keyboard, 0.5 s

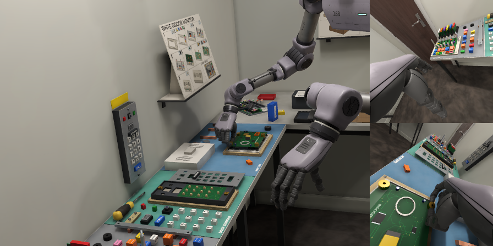R 116 677 1755, 1 100 0, -53 0 -85, 4, tips 15 32 107, 22 59 108, 5 44 72, -11 40 64, -27 38 58. L 204 483 909, 0 100 0, 93 0 36, 96, tips 15 12 123, 26 -105 124, 5 -106 125, -16 -106 122, -40 -102 103. Base. Camera 706, -3 30 95, 99 11 0

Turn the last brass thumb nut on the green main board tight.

R> w2 e39 x4 thumb 0 2 -1 index 0 -1 -1 middle 0 0 -5 ring 0 1 -4 little 0 0 -3
